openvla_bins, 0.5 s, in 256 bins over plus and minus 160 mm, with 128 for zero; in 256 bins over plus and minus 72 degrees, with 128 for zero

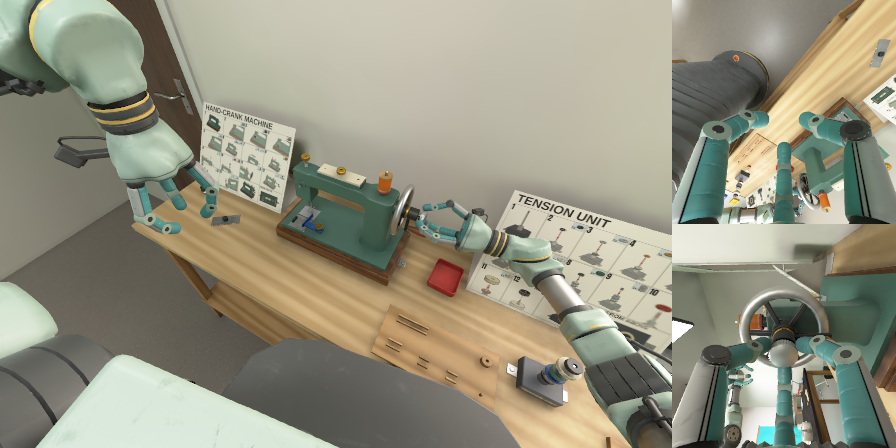R 221 -15 667, -88 -36 32, -25 91 34, 32, tips 0 -25 146, 21 12 146, -19 12 147. L -239 -18 424, 0 67 74, -65 -56 51, 40, tips 0 28 146, 24 -14 147, -24 -14 146. Base. Head 19 48. Camera 700, 0 -67 -74

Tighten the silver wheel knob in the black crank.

128 128 128 206 161 99 66 128 128 128 129 129 128 127 129 128 128 128 128 128 128 128 71 128 128 128 128 128 128 128 128 128 128 128 128 128 128
